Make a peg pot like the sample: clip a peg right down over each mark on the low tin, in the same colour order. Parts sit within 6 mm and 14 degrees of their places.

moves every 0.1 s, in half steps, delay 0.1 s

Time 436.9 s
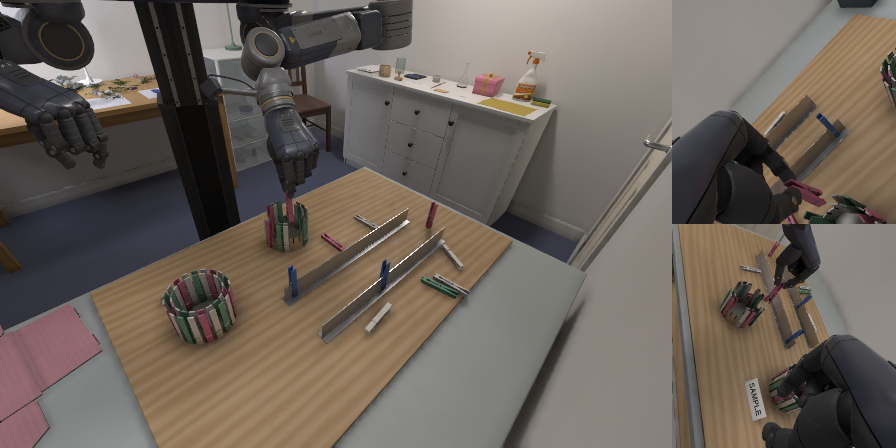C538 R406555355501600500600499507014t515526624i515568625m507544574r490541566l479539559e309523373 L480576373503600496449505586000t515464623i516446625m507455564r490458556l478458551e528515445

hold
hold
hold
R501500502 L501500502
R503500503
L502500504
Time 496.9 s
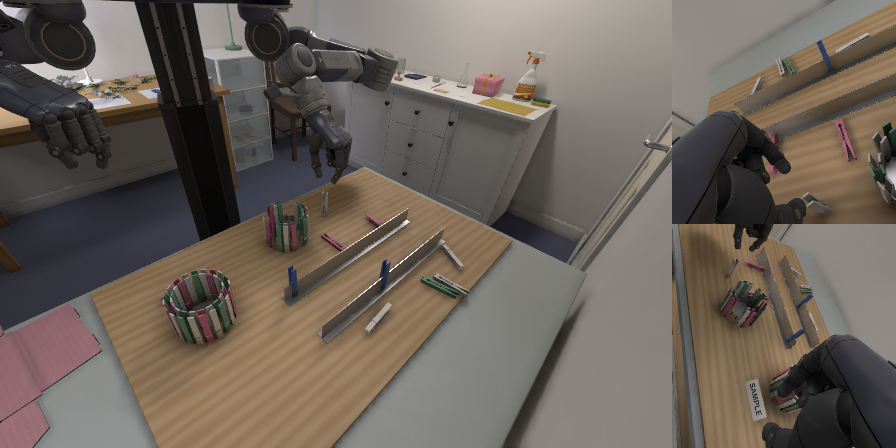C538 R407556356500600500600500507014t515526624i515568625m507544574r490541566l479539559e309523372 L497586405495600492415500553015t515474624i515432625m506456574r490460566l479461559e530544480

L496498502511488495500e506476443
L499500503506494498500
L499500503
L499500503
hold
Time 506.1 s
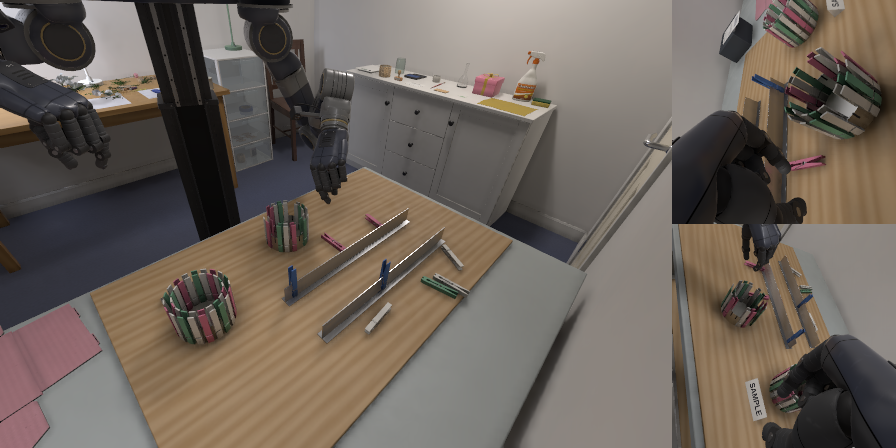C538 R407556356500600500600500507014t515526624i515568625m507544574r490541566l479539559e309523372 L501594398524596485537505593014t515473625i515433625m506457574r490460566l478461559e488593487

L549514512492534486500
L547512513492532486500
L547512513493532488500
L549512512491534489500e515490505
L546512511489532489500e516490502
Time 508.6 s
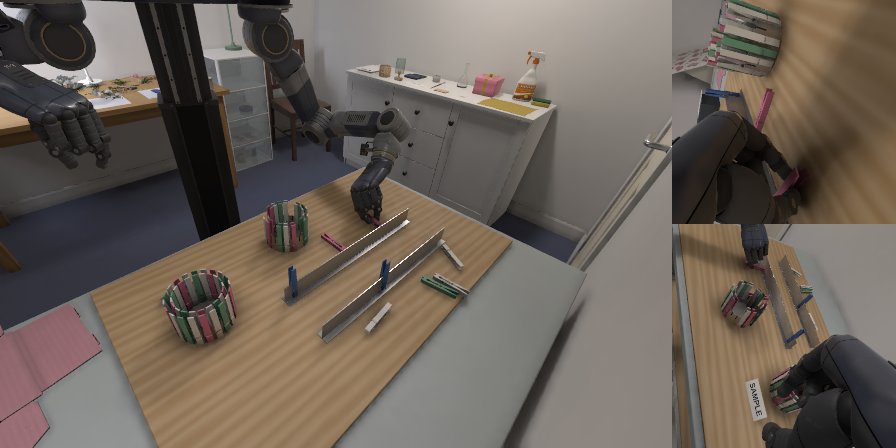C538 R407556356500600500600500507014t515526624i515568625m507544574r490541566l479539559e309523372 L526613403526586455583504556000t514464623i516442624m507456566r490460559l479460553e489590492

L496498502t502496499r500499499l500499499
L495494504i500502500r499499499
L494490507t502497500i500501500
L494484511t500500501i500499501m500500501r500499500l500500501e502494510
L492480512i500501500m500501502r500500501l501501502
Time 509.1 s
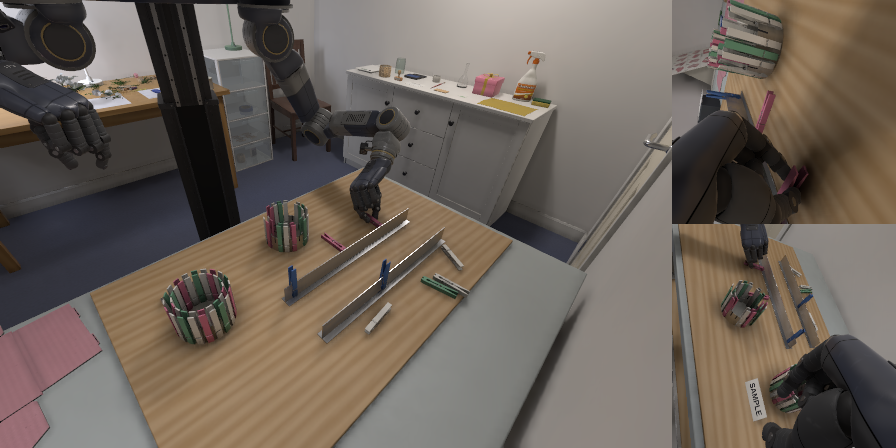C538 R407556356500600500600500507014t515526624i515568625m507544574r490541566l479539559e309523372 L525612403526586455583504556000t515463623i516442624m507455564r490458557l478458552e489590493

L493478509t500499500m500501503r500500502
L496474506t501498499
L499466503t501497499r500500501
L498454501m499500501l500500501
L496452502503498501500t500498500i500502500r500500501
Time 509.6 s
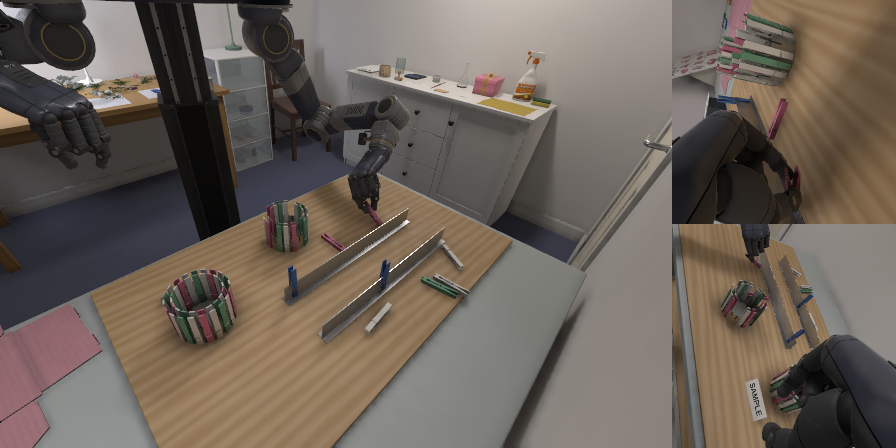C538 R407556356500600500600500507014t515526624i515568625m507544574r490541566l479539559e309523372 L524605405526586455583504556000t515463623i516441625m507456567r490458559l479459554e491589494

L494460502509496505500
L489474500513496510500t500499500
L486488497520492516500t500498499i501503499
L484496498525490518500
L480498500526488521500
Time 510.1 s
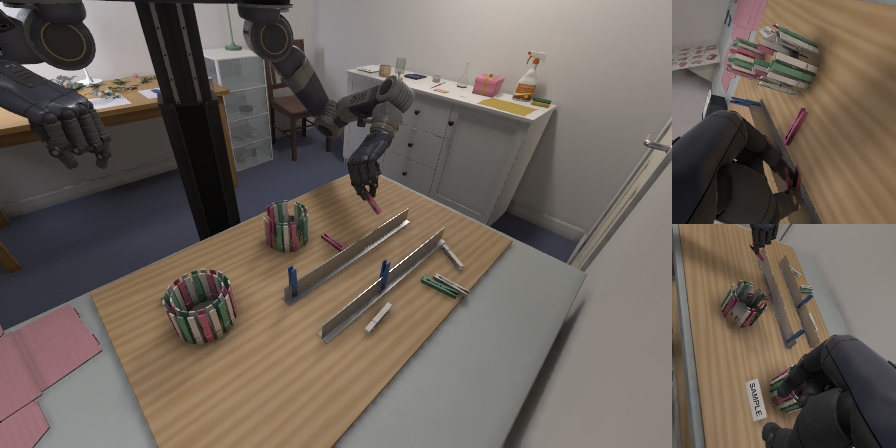C538 R407556356500600500600500507014t515526624i515568625m507544574r490541566l479539559e309523372 L522597405521592466580504560000t515463624i516441625m506457567r490458560l478459555e500584493

L480498500527488523500t500497500e539474485
L480498500527488523500
L478498500527488523500
L480498498526488526500t500497499
L480498498524488527500
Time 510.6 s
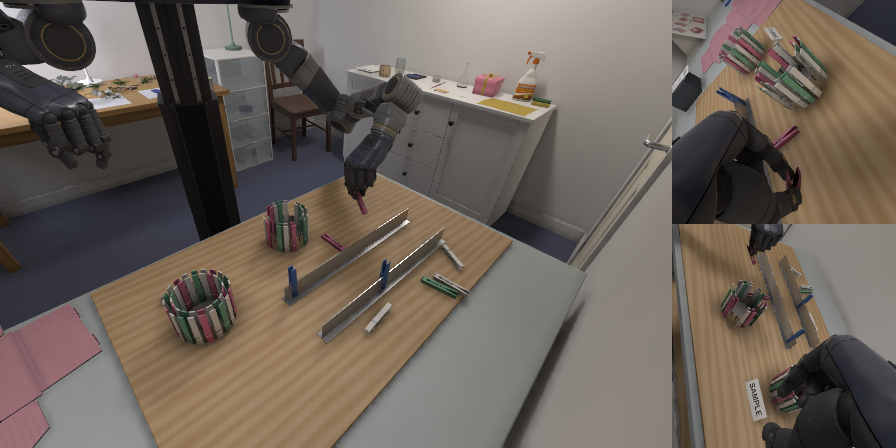C538 R407556356500600500600500507014t515526624i515568625m507544574r490541566l479539559e309523372 L516597405503600493572503570000t515463624i516442625m506456567r490458560l478459555e509578489

L480500500524488527500
L481500502524490527500
L481500502522490527500
L480500500523488529500
L480502500523488529500e508494483
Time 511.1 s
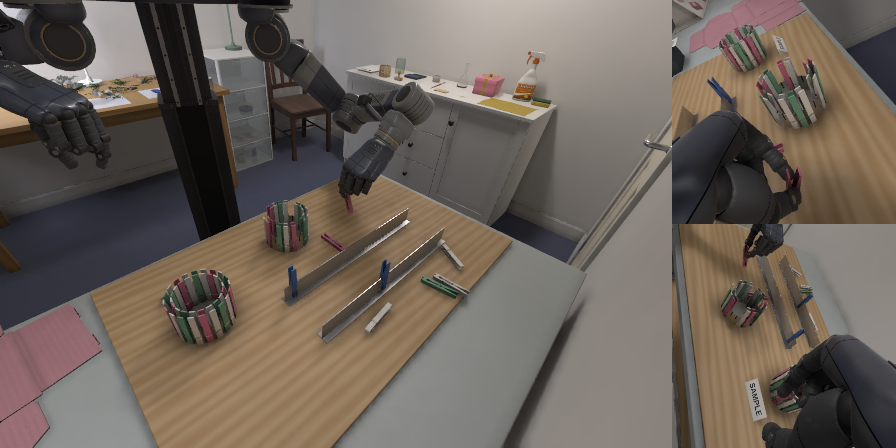C538 R407556356500600500600500507014t515526624i515568625m507544574r490541566l479539559e309523372 L510597406476596515563503578000t515463624i516442625m506456567r490458560l478459555e513576482

L481502502521488528500
L481502502521488528500
L481502502520488531500e507492497
L481502502520488531500e507492501
L482504503518488532500e497504497
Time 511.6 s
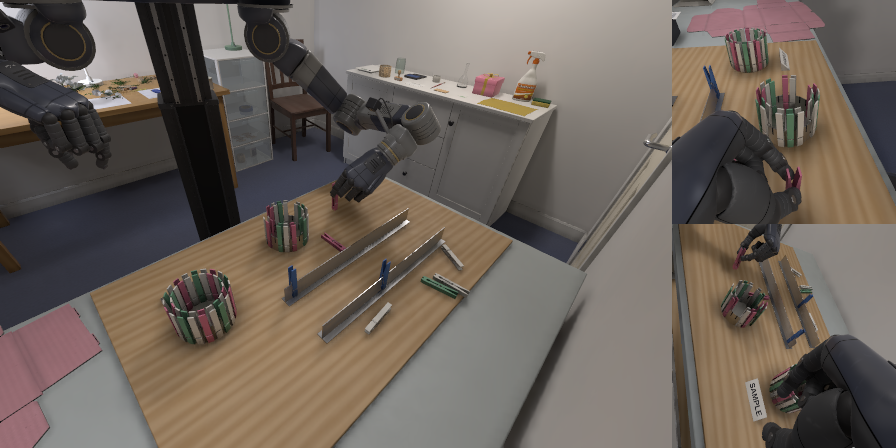C538 R407556356500600500600500507014t515526624i515568625m507544574r490541566l479539559e309523372 L503597406448580530553503585000t515463624i516442625m506456567r490458560l478459555e514575479

L480504504516488532500
L480504504518488532500
L482502503514490529500
L486502502510492524500
L488502503508494518500
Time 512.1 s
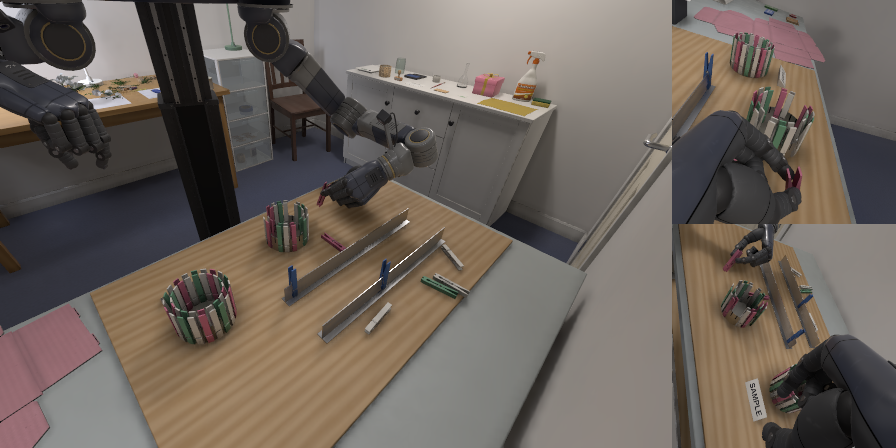C538 R407556356500600500600500507014t515526624i515568625m507544574r490541566l479539559e309523372 L497597407423554534541503591000t515463624i516442625m506456567r490458560l478459555e511579479

L493500503505496511500
hold
L498500501
L498500501
hold
L499498503498500496500
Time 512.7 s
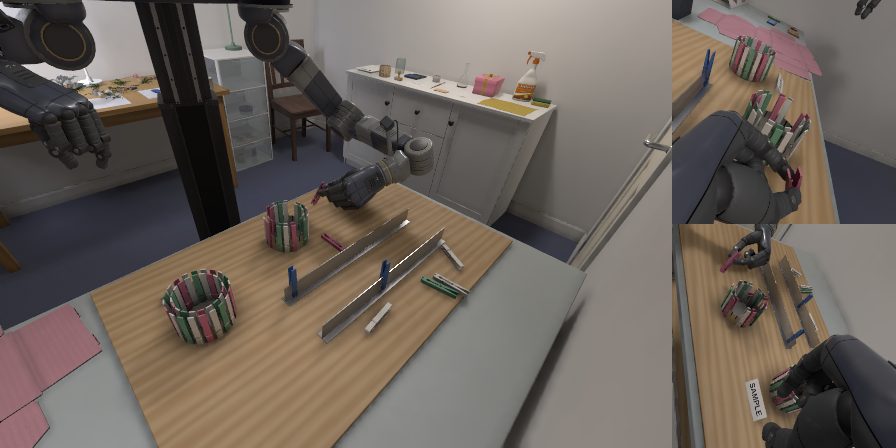C538 R407556356500600500600500507014t515526624i515568625m507544574r490541566l479539559e309523372 L496597407418547533539502592000t515463624i516442625m506456567r490458560l478459555e510580479

L499496503495498489500
L497496503490496482500t502497499
L495496504486494473500
L495494504484492468500
L497494503484492468500e487502531
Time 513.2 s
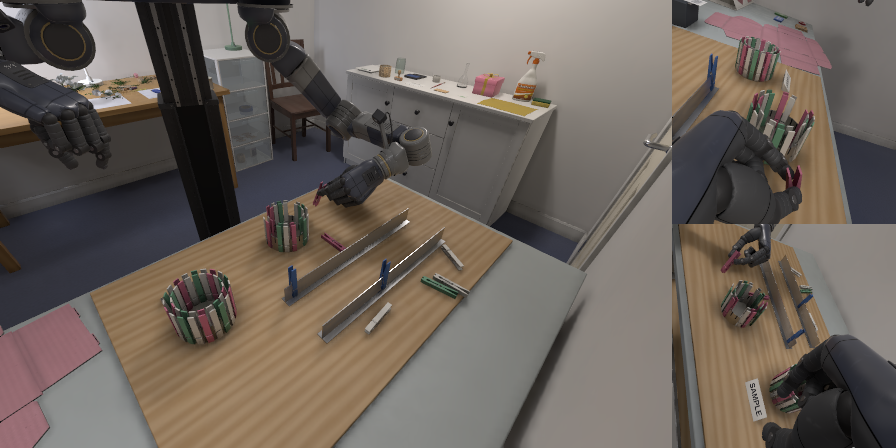C538 R407556356500600500600500507014t515526624i515568625m507544574r490541566l479539559e309523372 L496597407425560527537503593000t516463624i516442625m506456567r490458560l478459555e508581482

L498496505486494471500
L498496505489496479500
L496502502492498486500
L498512501498498494500t500498499
L499520503
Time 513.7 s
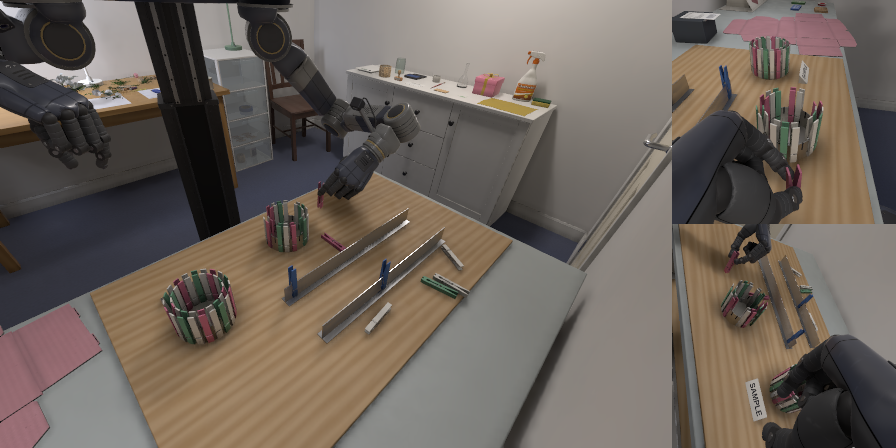C538 R407556356500600500600500507014t515526624i515568625m507544574r490541566l479539559e309523372 L496598407440579515533506594000t516463624i516441625m506456568r490458560l478459555e504582489

L499520503500500500500
L499518503
L501514502
L500508500
L498504501
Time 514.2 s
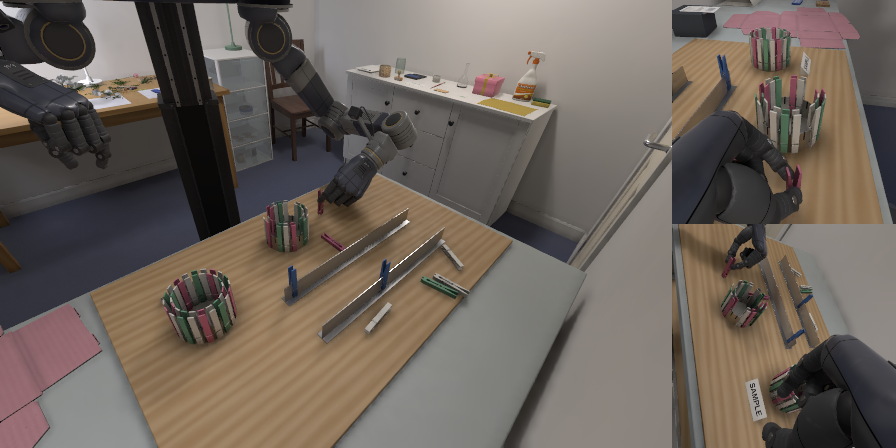C538 R407556356500600500600500507014t515526624i515568625m507544574r490541566l479539559e309523372 L496602407440579515533506594000t516463624i516442625m506456567r490458560l478459555e502584489

hold
hold
Lt500499500i500501500
Lt500501500i500500501
Lt500502500i500499500
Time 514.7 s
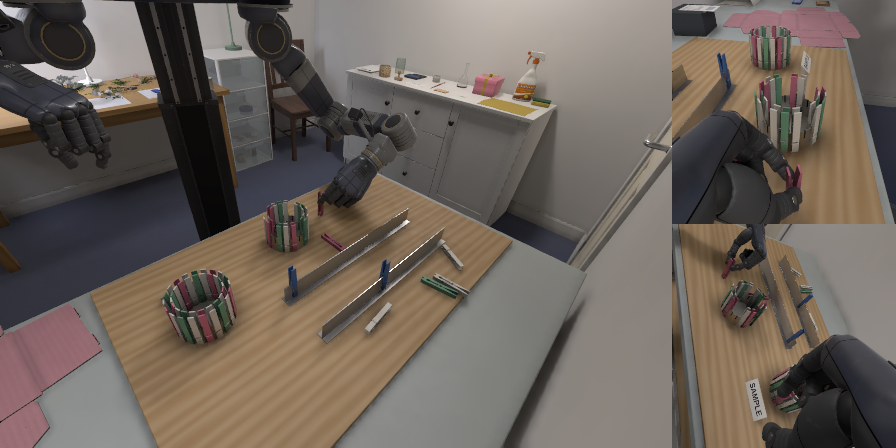C538 R407556356500600500600500507014t515526624i515568625m507544574r490541566l479539559e309523372 L496603407440579516533506594000t516463624i516441625m506456567r490458560l478459555e502584488

Lt500503500i500497500
Lt500504500i500496499
Lt500509500i499491500m500500502r500501501l500501501
Lt500510500i499491500r500500502l500500502
Lt500508501m500500502r500500502l500500502
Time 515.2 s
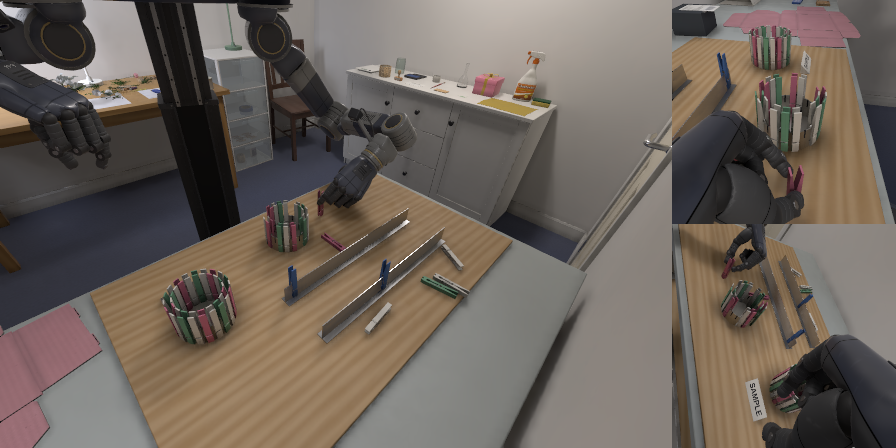C538 R407556356500600500600500507014t515526624i515568625m507544574r490541566l479539559e309523372 L496603407440579516533506594011t516471624i516434625m506456569r490459561l478460555e502584488

Lm500500502r500500502
Li499498500m500500502r500500502l500500502
L503496501m500500502r500500502
L508488499t500501500m500500502r500500502
L513480499t500497500i500504501m500500503r500501502l501501502
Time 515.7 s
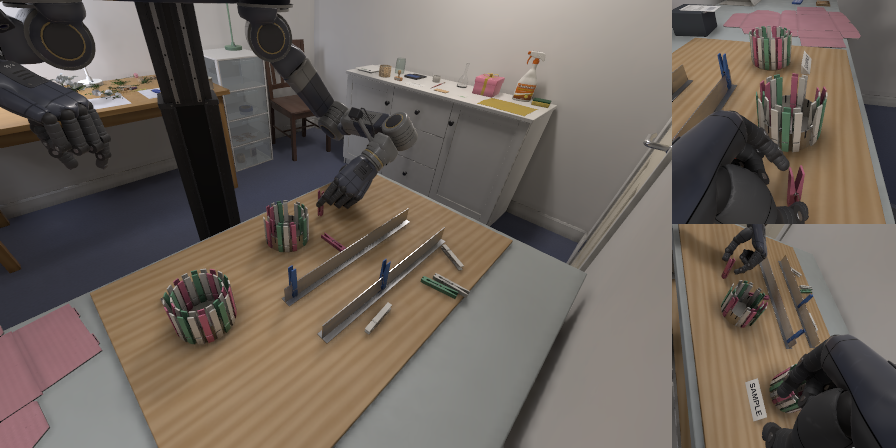C538 R407556356500600500600500507014t515526624i515568625m507544574r490541566l479539559e309523372 L496602407440579516533506594020t515477625i515429625m506457572r490459564l478460558e502584488

L516476497l501501501
L513474499i500501500
L504474500i500502500
L500466500e518486501
L498454501e522480501
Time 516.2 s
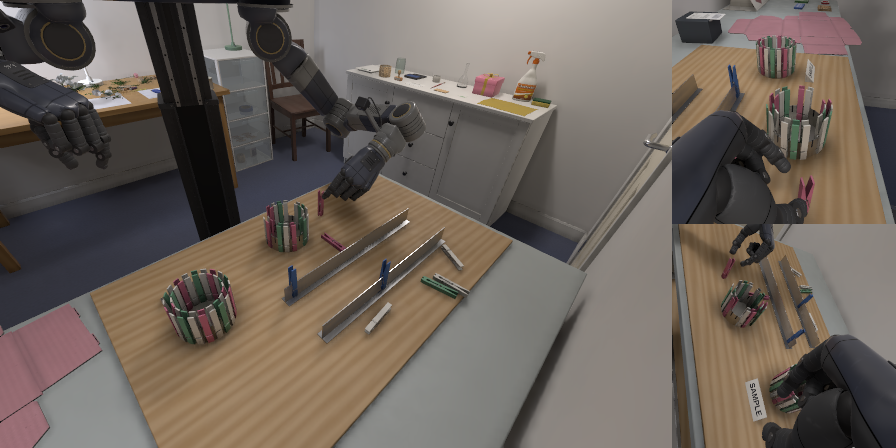C538 R407556356500600500600500507014t515526624i515568625m507544574r490541566l479539559e309523372 L499596406440579516533506594015t516474625i515432626m506457574r490460566l479461559e506581487

L497452503499498498500
L497462503498492496500
L497476503498484494500
L496490506498478490500
L496496506499472487500
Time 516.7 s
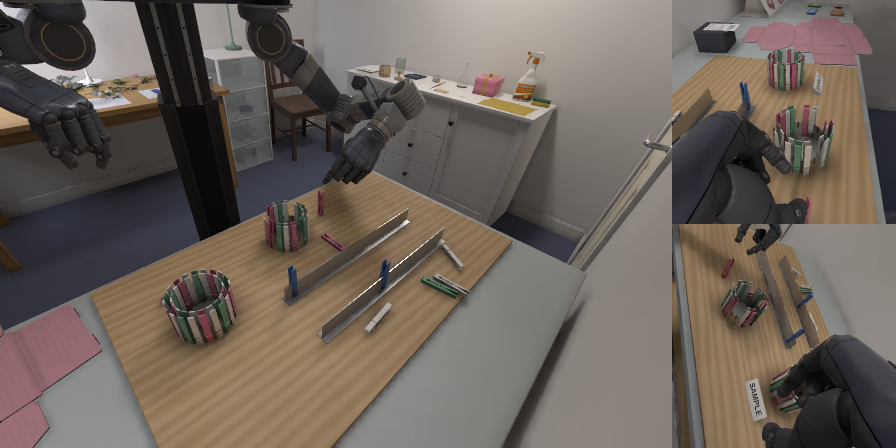C538 R407556356500600500600500507014t515526624i515568625m507544574r490541566l479539559e309523372 L499586406443582508522506597015t516474625i515433626m506457574r490460566l479461559e507579490

L493498505499468487500
L493498505500466485500
L493498505502466484500e465514526
L493498505503466486500e468512522
L493498505503468486500
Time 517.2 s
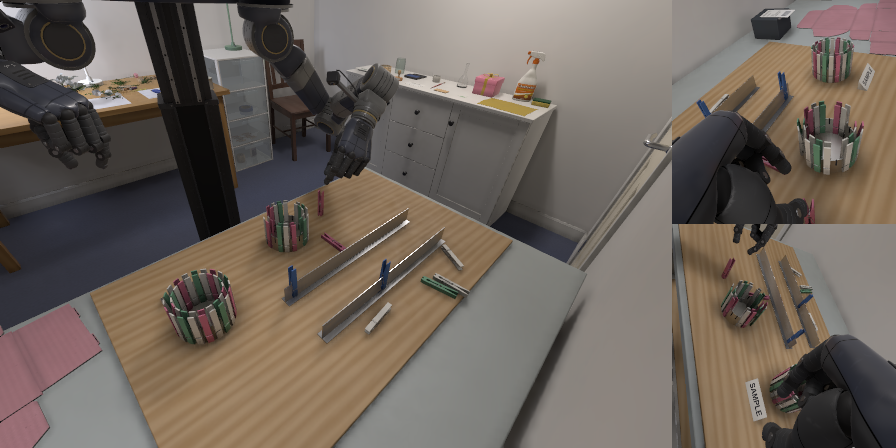C538 R407556356500600500600500507014t515526624i515568625m507544574r490541566l479539559e309523372 L498586407454588494494504600015t516474625i515433626m506457574r490460566l479461559e499583496

L493498505503468486500
L491498504505466485500
L491498504506466484500
L493500503507468486500
L495500504507468486500
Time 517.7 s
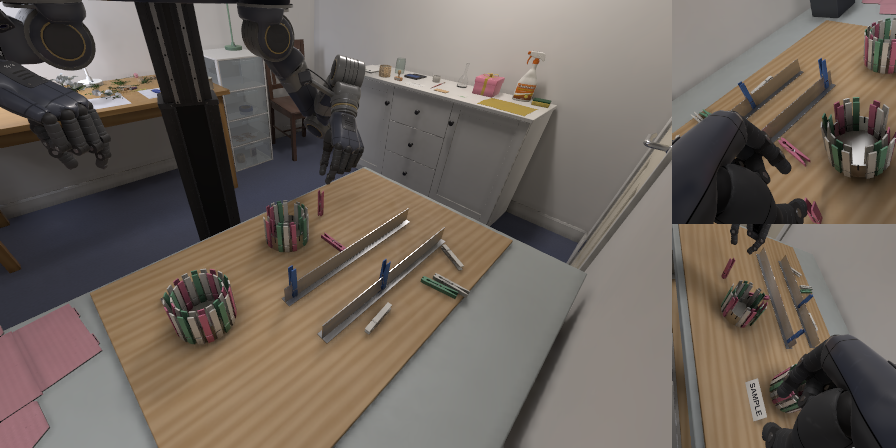C538 R407556356500600500600500507014t515526624i515568625m507544574r490541566l479539559e309523372 L497586407472595485461503592015t516474625i515433626m506457574r490460566l479461559e490588498

L495498504508466488500
L493498503510466487500
L492500501510468487500
L494500501511468489500e537494465
L494498502511466491500
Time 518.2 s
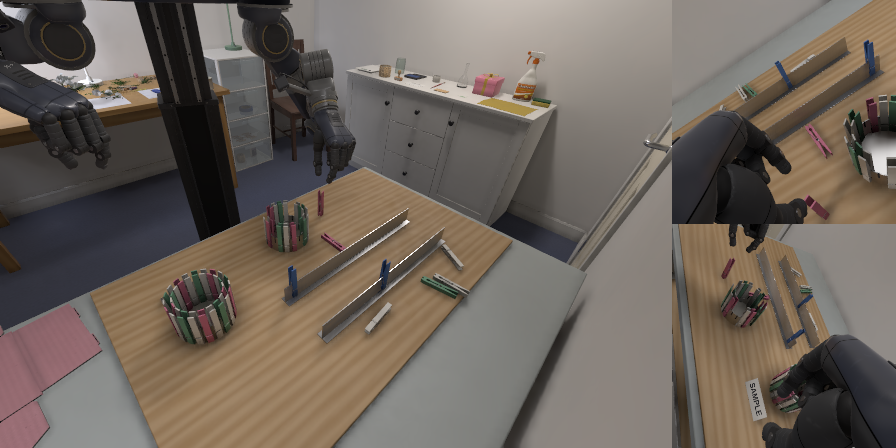C538 R407556356500600500600500507014t515526624i515568625m507544574r490541566l479539559e309523372 L496586407486598486436502577015t516474625i515433626m506457574r490460566l479461559e491589494

L494498502511466491500
L494498502513466490500
L494498501512470493500e571460437
L495500498509478496500e610408458
L498502501509482496500e623368463
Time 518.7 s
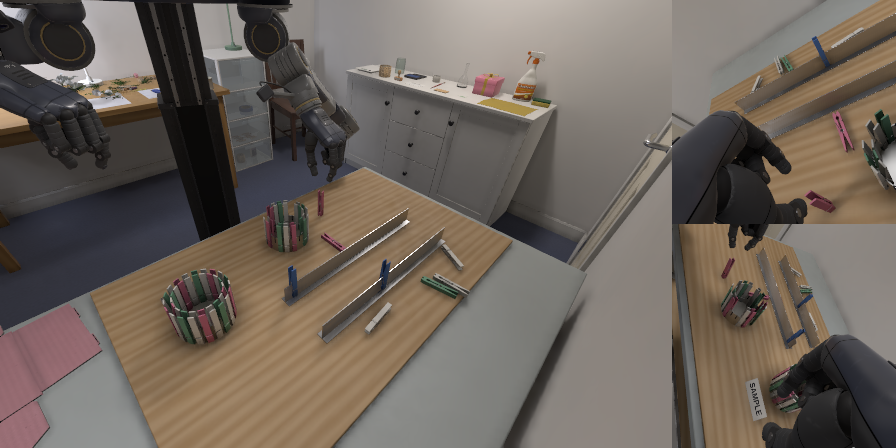C538 R407556355500600500600500507014t515526624i515568625m507544574r490541566l479539559e309523372 L494586407497600494417500555015t516474625i515433626m506457574r490460566l479461559e505584479

L500502504507482497500e598366459
L497498503506484498500e564390456
L499498503504488498500e533426466
hold
L499498503501498502500
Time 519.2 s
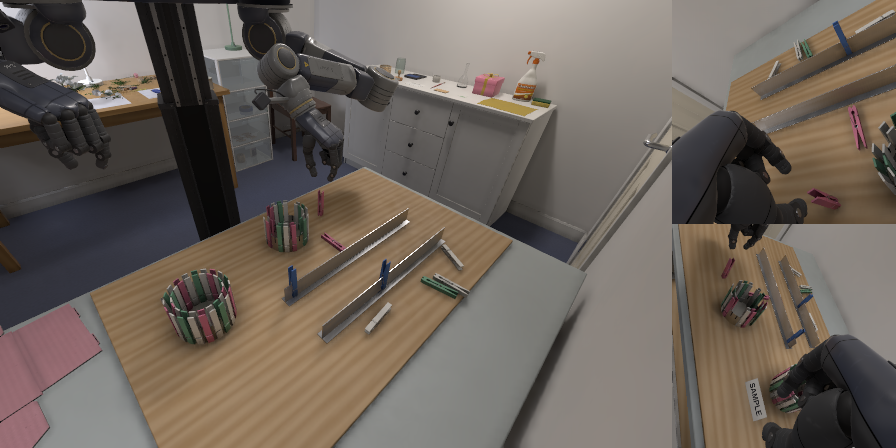C538 R407556355500600500600500507014t515526624i515568625m507544574r490541566l479539559e309523372 L495586408501600500410501543015t516474625i515433626m506457574r490460566l479461559e528553468

hold
hold
L498500501
L498502501e501494497
L496518502500496500500e505488496
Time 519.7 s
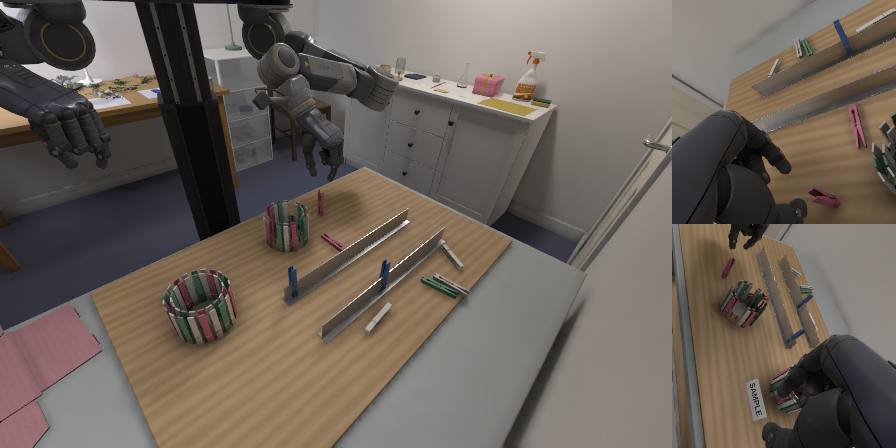C538 R407556356500600500600500507014t515526624i515568625m507544574r490541566l479539559e309523372 L495586408500600500410500543015t516474625i515433626m506457574r490460566l479461559e528553468

L494534502500494500500e506484493
L496542502499494498500e508480494
L501542502t499496500i500506500e511476500
L501534502t499494500i500507500e507484501
L499522503i501508500
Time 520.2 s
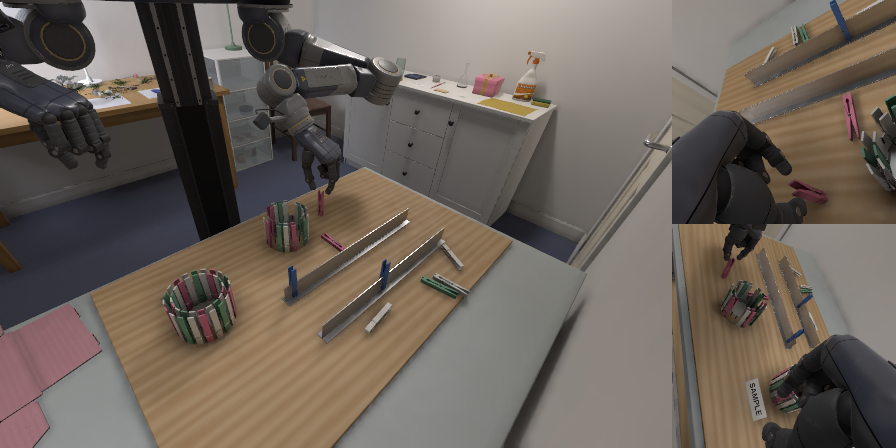C538 R407556356500600500600500507014t515526624i515568625m507544574r490541566l479539559e309523372 L494596408501600500408500539011t515472625i515436626m506457574r490460566l479461559e530549467

L499510503t500494500i501508500
Lt501495500i501508500
Lt500495500i500508499
Lt501494498i501509497m500500499
Lt501486495i502514494m500500497r500500497l500500498
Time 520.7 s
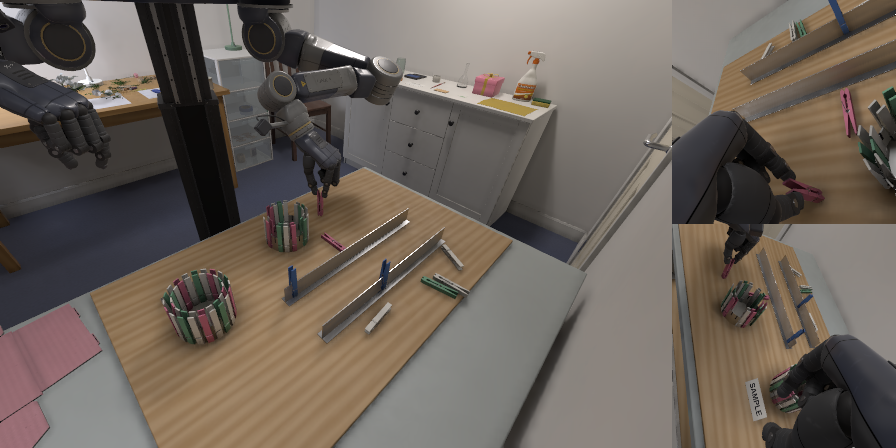C538 R407556356500600500600500507014t515526624i515568625m507544574r490541566l479539559e309523372 L494598408501600500408500539002t515468625i516444627m506457574r490460566l479461559e530548467

Lt502480492i503519491
L498488501m500500497r500500497l501500497e507482495
L498472501t502482494i503516493m500500497r500500497e512460488
L501452502500506500500t502484495m500500497r500500497l501499498e515432489
L499438503500512500500m500500497r500500497l500500498e515412494
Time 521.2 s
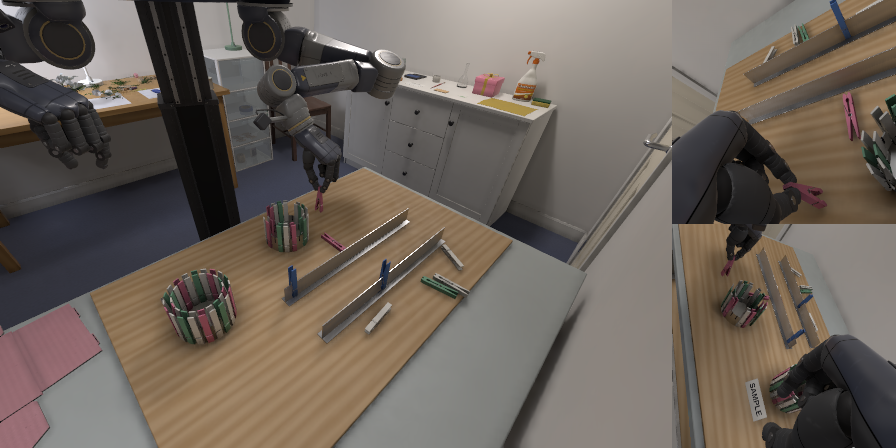C538 R407556356500600500600500507014t515526624i515568625m507544574r490541566l479539559e309523372 L494594408500600500408500540000t514463623i517448625m506456570r490460562l479461556e531544465

L496432500500520500500e512406508
L492436497500526500500i503516493m500500497r500499497l500500498e506430519
L489450494499530498500e503460527
L487466490497534499500t503485494m500500497r500499498l500499498e496476528
L485480489498534501500
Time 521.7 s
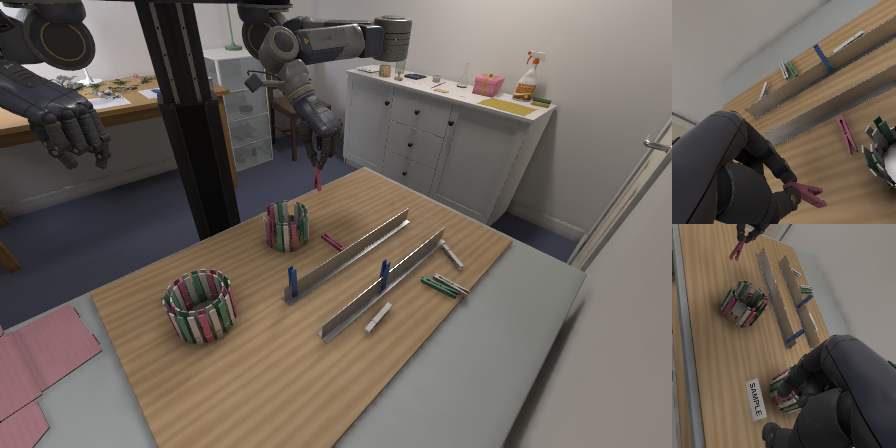C538 R407556356500600500600500507014t515526624i515568625m507544574r490541566l479539559e309523372 L492578406501600500420501560000t514463624i517448625m506456565r490459558l479460553e533524468

L484492487500534500500m500499498r499499499l500499499
L483498485499534498500e499516522
Re502496499 L483500485497534499500
L482500488498534501500r500499499l500499499e500514526
L482500488498534501500e498512525
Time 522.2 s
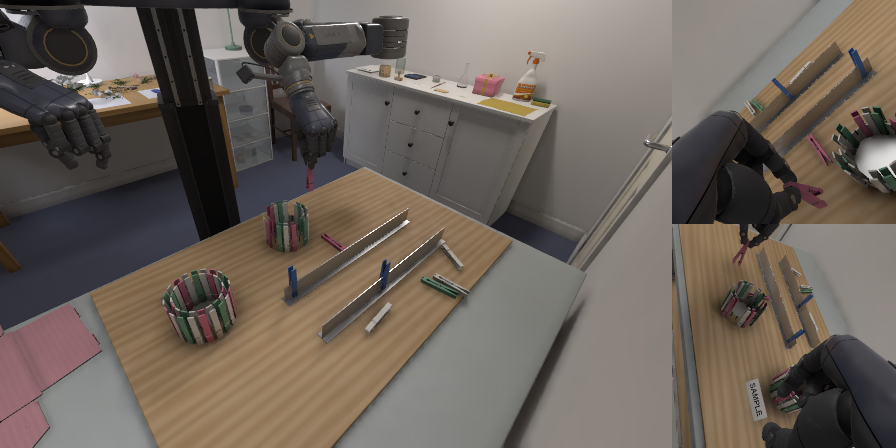C538 R407555355500600500600500507014t515526624i515568625m507544574r490541566l479539559e309524372 L488576402502600498444502583000t515463623i517448625m506455563r490458557l478459552e533525475

L482502488498534501500e499510522
L482498488497534499500e498504520
L484498487497534499500e497502519
L483498485498536501500
L481500486498536501500
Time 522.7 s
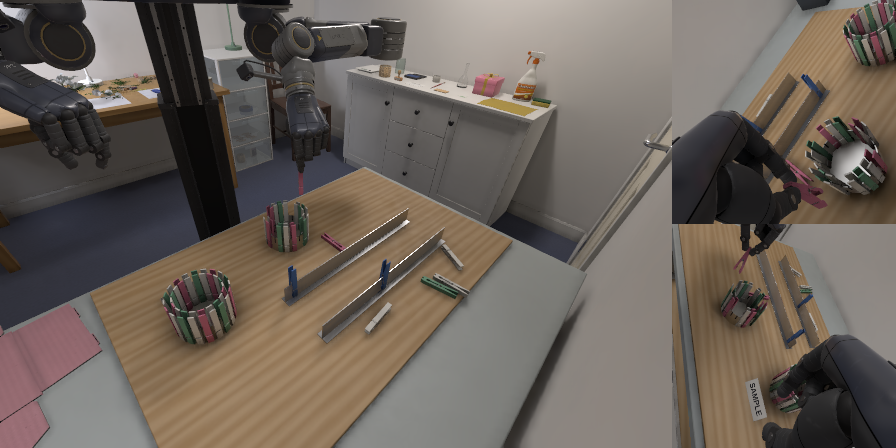C538 R407556356500600500600500507014t515526624i515568625m507544574r490541566l479539559e309523372 L483577398501600497474503596000t515463623i517448625m506455563r490457556l478458551e532526480

L482500488498534501500
L485498489498532501500
L485498489498528501500
L488500492497522499500e501494497
L491500495498516501500
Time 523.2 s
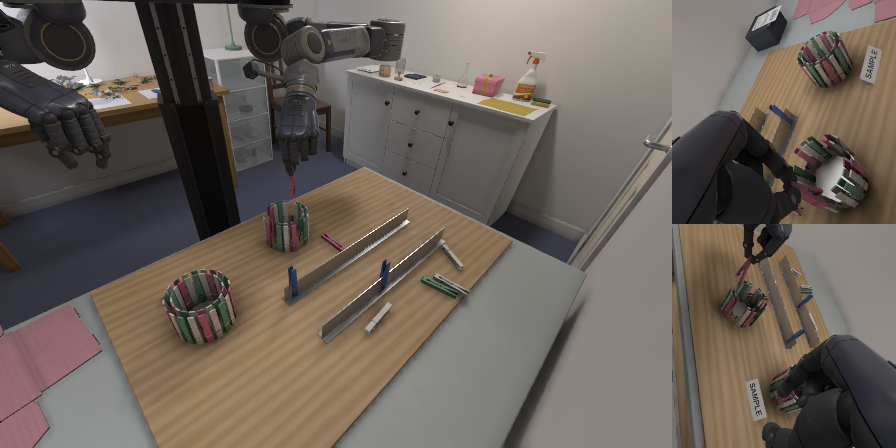C538 R407556356500600500600500507014t515526624i515568625m507544574r490541566l479539559e309523372 L479577394500600495503505600000t515463623i517448625m506455563r490457556l478458551e532527483

L496498500500508500500
hold
hold
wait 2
L499502503499496498500
L498504505501492497500
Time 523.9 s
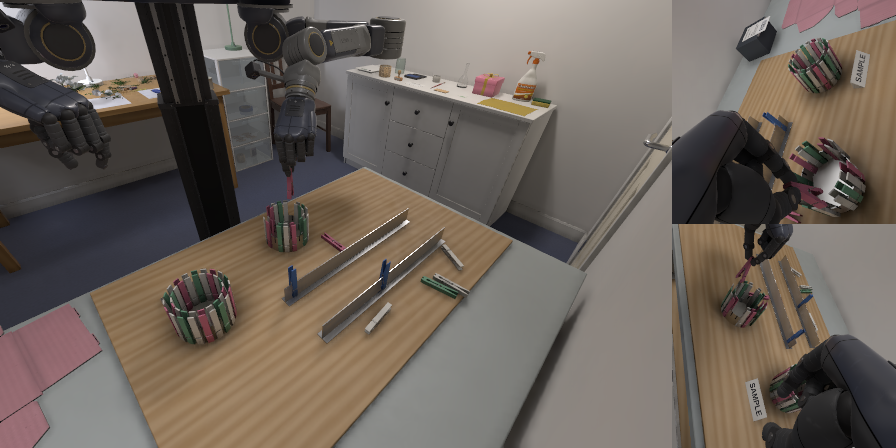C538 R407556356500600500600500507014t515526624i515568625m507544574r490541566l479539559e309523372 L478577394500600495509505599000t515463623i517448625m506455563r490457556l478458551e532526482

L498516505
L499530503499498498500
L499538498
L498542496
L499544498
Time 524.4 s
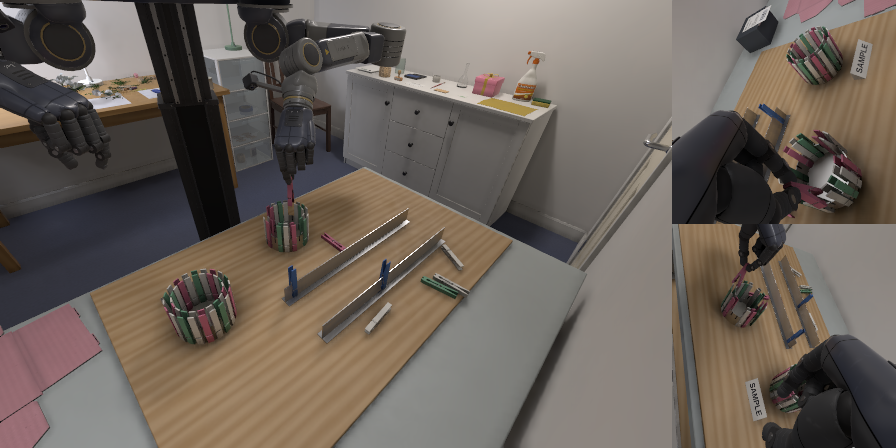C538 R407556356500600500600500507014t515526624i515568625m507544574r490541566l479539559e309523372 L478584394502600495505505600000t515463623i517448625m506455563r490457556l478458551e532532480

L500544500500502500500
L501544502e494528502
L499540503e496524502
L499530503t504485495i503516494e496520500
L499520503t503489496i502512495e496516500
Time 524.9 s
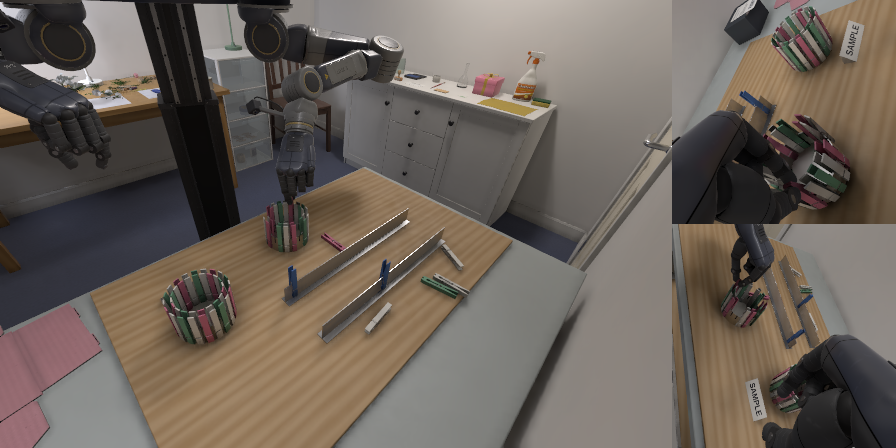C538 R407556356500600500600500507014t515526624i515568625m507544574r490541566l479539559e309523372 L478595393501600495506505600000t515463623i517448625m506455563r490457556l478458551e531539481

L501510502t501496499i498505498e497506499
L499506503t499501500i495499499
Lt500502500i498499499
Lt501501499i499499499
Lt501502499i499498499
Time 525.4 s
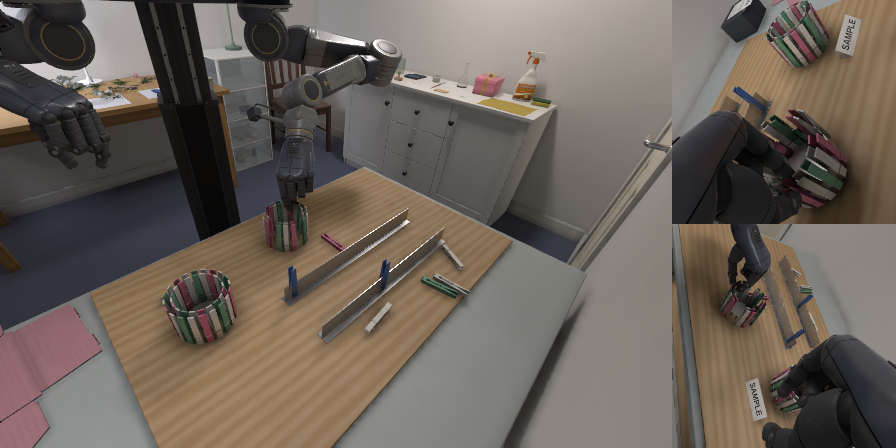C538 R407556356500600500600500507014t515526624i515568625m507544574r490541566l479539559e309523372 L478598393501600495506505600002t514467624i517444626m506455563r490457556l478458551e531541481

L500498500t501508500i498489500m500499503r500500503l501502502
L501482502t501510501i498487500m500501504r500501504l500501503
L501466502500502500500t500506501i499492500m500501508r500502507l501502505
L506460499500506500500t500500501i500498500m500500505r500501504
L511460495500512500500t500498500i500501500m500499504r500499503l500500502
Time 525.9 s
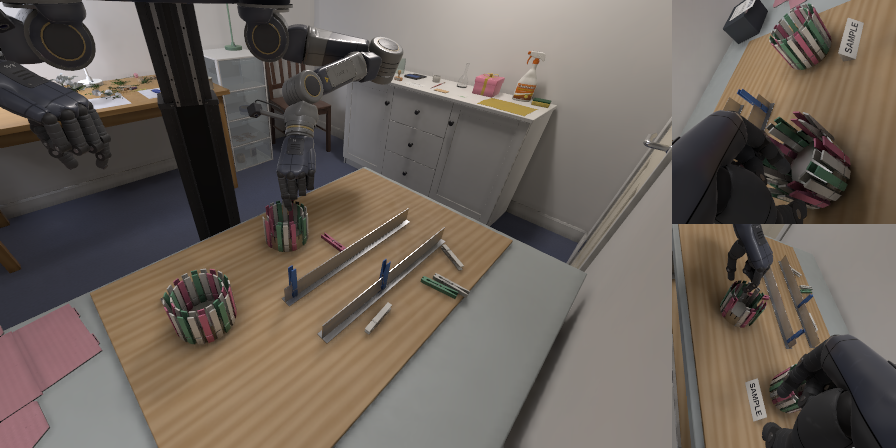C538 R407556356500600500600500507014t515526624i515568625m507544574r490541566l479539559e309523372 L478595393501600495507505600017t515476624i515432625m506456568r490459560l478460554e531538481

L521472489500520500500m500500502r500500502l500500502
L529488486500528500500m500500502r500500502
L537500484500532500500m500500502l500500502
L541506483500534500500m500500502r500501501
L540508481498536501500r500501501
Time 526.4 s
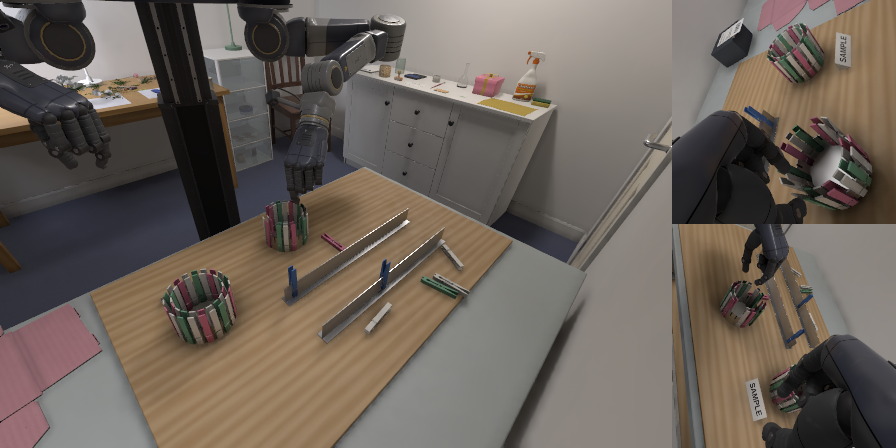C538 R407556356500600500600500507014t515526624i515568625m507544574r490541566l479539559e309523372 L485589390501600496527504596015t515474624i515432625m506456573r490459565l478460558e532525483

L539508479498536501500r500501501e503520492
L540508481500538500500l501501501e503536486
L538506482500538500500e502544480
L534506483498534501500e501540471
L531506485498530501500
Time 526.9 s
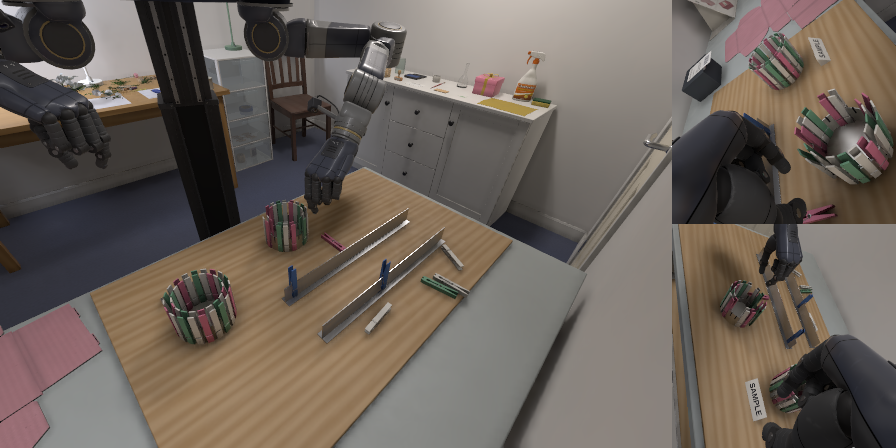C538 R407556356500600500600500507014t515526624i515568625m507544574r490541566l479539559e309523372 L497592383498600495561505579015t515474624i515432625m506456574r490460566l479461560e532533479

L523504488500524500500
L517504493499518498500
hold
L501500502500502500500
L499498503
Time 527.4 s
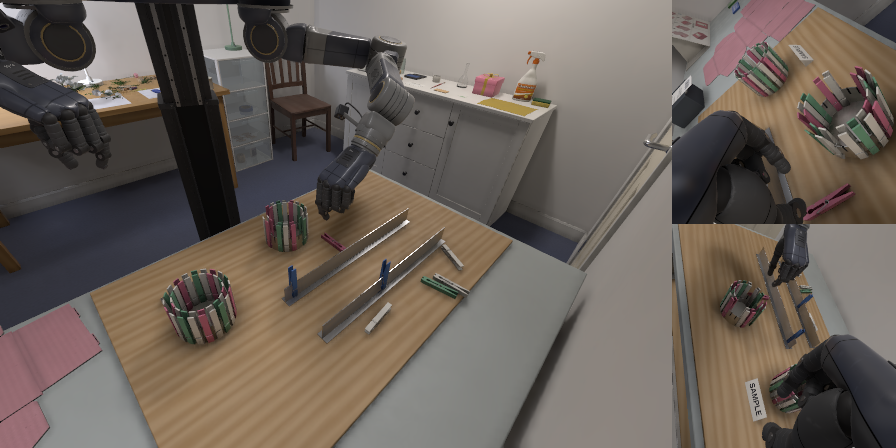C538 R407556356500600500600500507014t515526624i515568625m507544574r490541566l479539559e309523372 L502593381497600495573505568015t515474624i515432625m506456574r490460566l479461560e532536475

hold
L498504501t500497500i500503500
L498528501
L499554503t500498500i500502500e497524497
L499564503499498498500t500497499i500502499
L499564503t500493498i501507498m500500497r500499498l500499498
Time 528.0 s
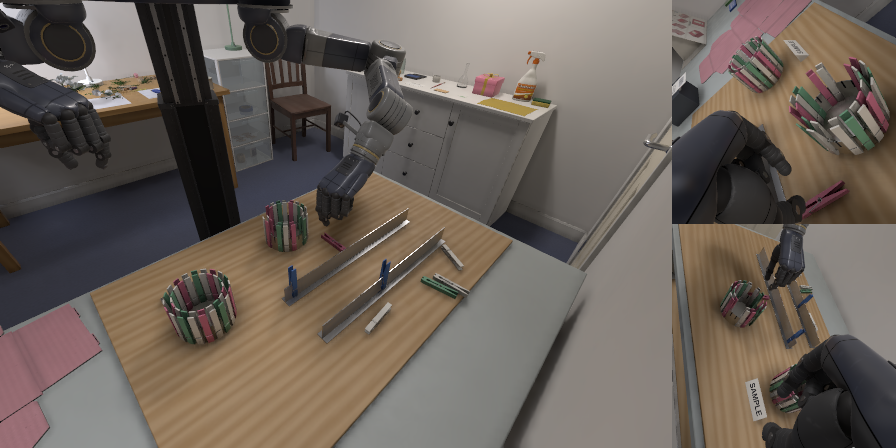C538 R407556356500600500600500507014t515526624i515568625m507544574r490541566l479539559e309523372 L502599381497600495573505568011t515471624i515435625m506456574r490460566l479461560e532539475

L499552503t500499500i500501500m500501500r500499500l500499500
L499538503t500497500i500503500m500500499r500500499l500500499
L499526503t500497499i500503499m500500497r500500497l500500498
L499514503t500503501i500497501m500500501r500500501l500501501
L501504502i499496501m500500502r500500502
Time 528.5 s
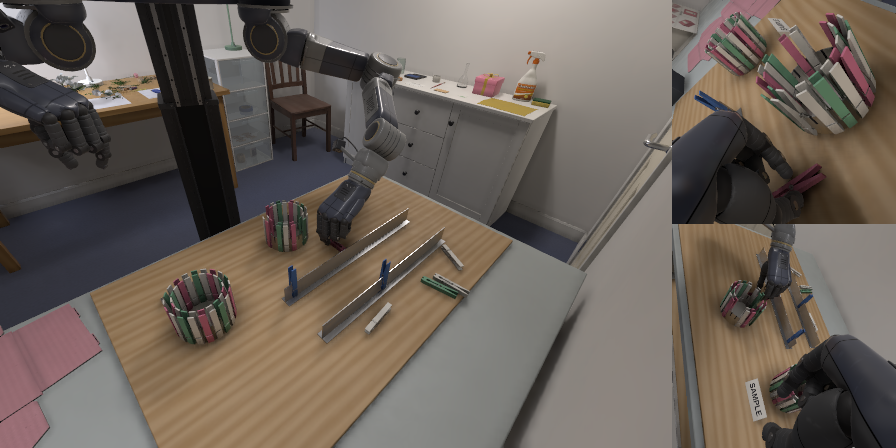C538 R407556356500600500600500507014t515526624i515568625m507544574r490541566l479539559e309523372 L502612381498600495572505569003t515466623i516440624m507456572r490460564l479461558e530547474

L501502502t500503501m500500503
Lt500498500i500504499m499500500r500500499l501499499
Lt500496499i501507498m500500497r500500497l501500497
Lt500496499l501500497
Lt500496499m500500497r500500497l501500497
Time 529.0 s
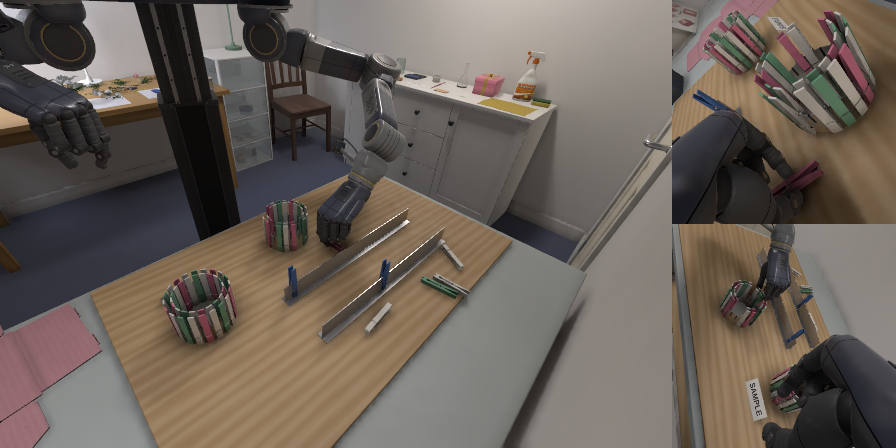C538 R407556356500600500600500507014t515526624i515568625m507544574r490541566l479539559e309523372 L502613381498600495572505569002t516465623i516440624m506457572r490460564l479461558e530547474

Lm500500497r500500497
Lm500500497r500500497l500500498
L498500501m500500497r500500497l500500498
L499496503m500500497l500500498e502492499
L500492504m500500497r500499498l500499498
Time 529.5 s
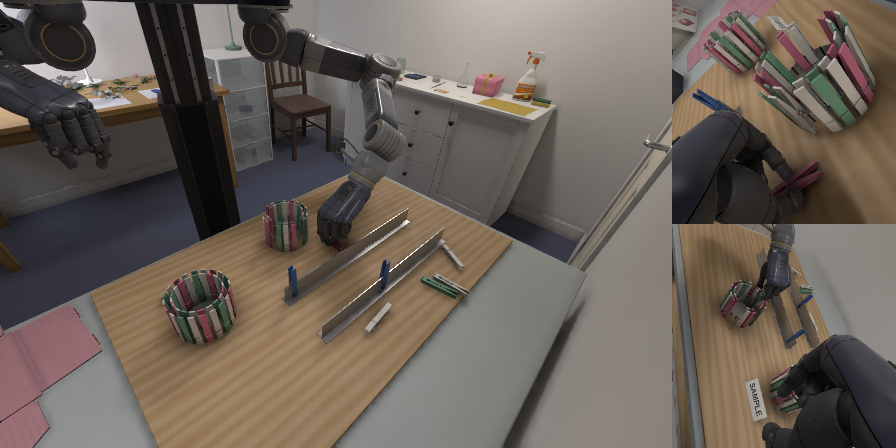C538 R407556356500600500600500507014t515526624i515568625m507544574r490541566l479539559e309523372 L502613381498600495572505569002t516465623i516440624m507456568r490460560l479461554e530547474

L498488505
L497486508m500499498r499499499l500499499
L502488514r499499499l500499499
L525492537500504500500
L543498560500506500500r500499499e492502549
